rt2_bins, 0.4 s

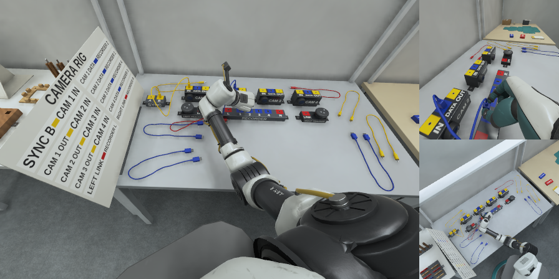R 561 -476 861, 52 -31 -80, -50 -87 1, 0, tips 15 36 124, 16 58 126, 7 45 63, -10 44 55, -22 42 50. Base. Head -29 50. Camera 89 -41 1403, 52 -31 -80, -48 -88 3

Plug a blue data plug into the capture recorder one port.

0 128 127 123 126 131 128 254 128 128 128 128 128 128 128 128 128 128 128 128 128 128 128 128 128 128 128 128
